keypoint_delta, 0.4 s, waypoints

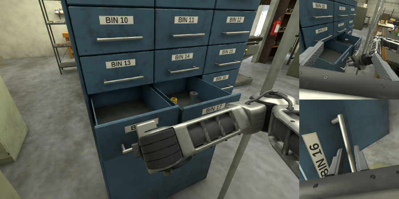R -9 338 328, -13 69 71, 29 71 -64, 24. L -216 69 159, 68 7 73, 72 8 -68, 110. Camera 383, 0 48 88, 100 0 0

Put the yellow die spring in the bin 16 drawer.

R506447484480498500505510492 L500500500
